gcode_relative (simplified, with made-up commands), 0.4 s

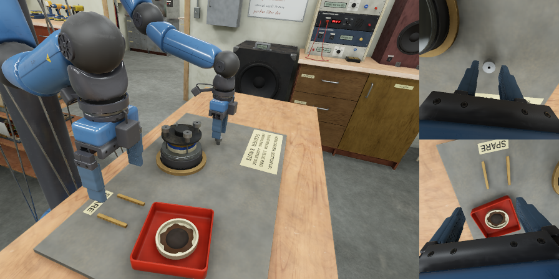R 451 -386 1005, 0 0 -100, 16 99 0, 94. L 588 -4 910, 0 0 -100, 23 97 0, 38. Base. Camera 655 -673 1287, -12 84 -52, 98 18 7

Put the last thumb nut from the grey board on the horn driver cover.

T2 G91 G1 X0.1 Y0.1 Z-16.5
